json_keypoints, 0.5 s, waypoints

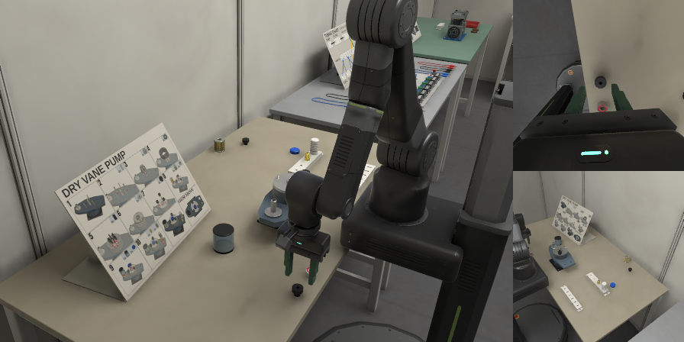R 186 333 67, 0 0 -100, 100 0 0, 48. Base. Camera -133 1116 799, 43 -76 -48, -87 -50 1
{"arm": {"points": [185.6, 333.0, 186.8, 151.9, 332.9, 66.7, 220.1, 333.1, 67.0]}, "base": [0.0, 0.0, 0.000]}

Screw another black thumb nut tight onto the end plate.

{"arm": {"points": [191.7, 330.7, 145.2, 157.1, 330.7, 25.3, 225.3, 330.3, 25.0]}}
